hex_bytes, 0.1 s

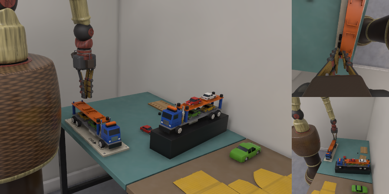R -255 433 1257, 1 100 -2, -67 0 -74, 12. Base. Camera 573, 1 33 94, 100 -4 0

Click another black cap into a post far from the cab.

7A480582E8038047F0F31800800800
